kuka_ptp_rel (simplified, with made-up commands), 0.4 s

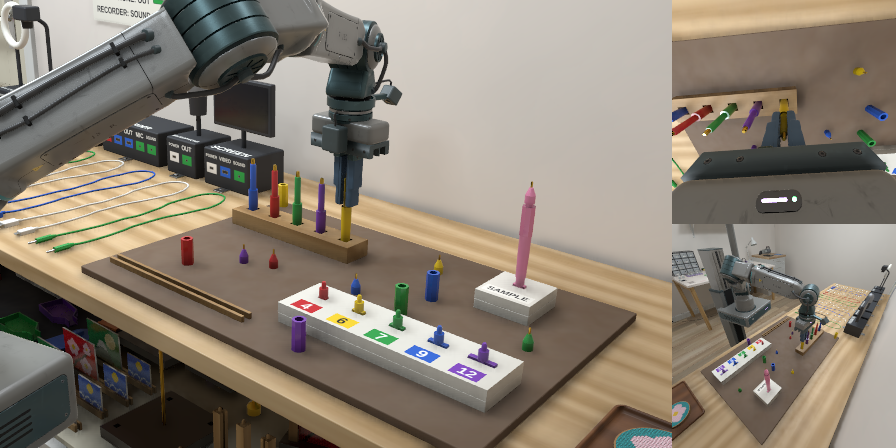R joints -125 -58 -116 74 -51 78 20, 627 -236 907, 0 0 -100, -23 -97 0, 9. Torso joints 447. Camera -398 -722 1281, 84 41 -35, 45 -89 3

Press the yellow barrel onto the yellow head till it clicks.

PTP_REL {A1 6.90, A2 5.48, A3 3.95, A4 2.80, A5 3.12, A6 3.53, A7 -3.10}
GRIP(0.2)
